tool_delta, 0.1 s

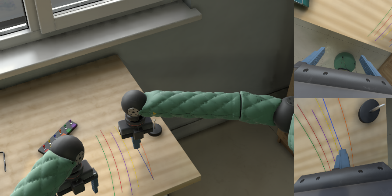R -52 1335 1133, 0 100 0, 95 0 30, 0. L -217 1194 815, 0 100 0, 85 0 53, 110. Camera 2152, -1 70 72, 100 1 0

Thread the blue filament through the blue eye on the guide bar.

R500495496500500500500 L500500500500500500500
